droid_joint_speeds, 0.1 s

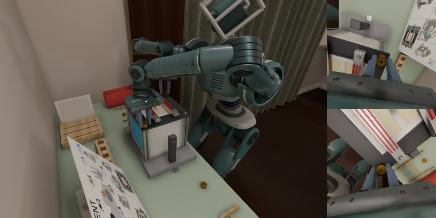R joints 97 37 -76 129 -75 101 -146, 305 -105 206, 1 -1 -100, 87 -49 1, 25. L joints 125 17 -125 85 -53 73 146, 495 82 203, 0 0 -100, 100 7 0, 26. Torso joints 375. Base. Camera 697 615 626, -40 -74 -54, -88 47 0

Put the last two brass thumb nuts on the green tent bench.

[0.02, 0.06, 0.04, -0.01, 0.06, -0.03, -0.14, 0.86, 0.03, 0.02, 0.03, -0.02, 0.05, 0.05, 0.06, 0.86, -0.004, 0.000, 0.000, 0.00]
